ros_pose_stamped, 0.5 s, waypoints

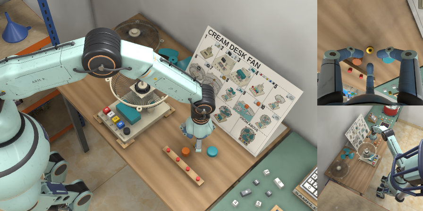R 465 -410 39, 1 -1 -100, 28 -96 1, 34, tips 0 -25 133, 22 13 132, -21 12 133. Base. Camera -75 -794 1168, 39 43 -81, 74 -67 0
pose: {position: {x: 0.4645, y: -0.4097, z: 0.0387}, orientation: {x: 0.990, y: 0.140, z: 0.003, w: 0.004}}
gripper: {position: 0.0340}
thumb: {thumb_x: 0.0000, thumb_y: -0.0253, thumb_z: 0.1329}
index: {index_x: 0.0217, index_y: 0.0126, index_z: 0.1321}
middle: {middle_x: -0.0214, middle_y: 0.0122, middle_z: 0.1326}
base: {forward: 0.0000, left: 0.0000, turn_left: 0.000}

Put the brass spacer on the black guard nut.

pose: {position: {x: 0.4648, y: -0.4101, z: -0.0021}, orientation: {x: 0.990, y: 0.140, z: 0.003, w: 0.004}}
gripper: {position: 0.0343}
thumb: {thumb_x: 0.0000, thumb_y: -0.0249, thumb_z: 0.1328}
index: {index_x: 0.0219, index_y: 0.0129, index_z: 0.1322}
middle: {middle_x: -0.0212, middle_y: 0.0125, middle_z: 0.1325}
base: {forward: 0.0000, left: -0.0001, turn_left: 0.000}
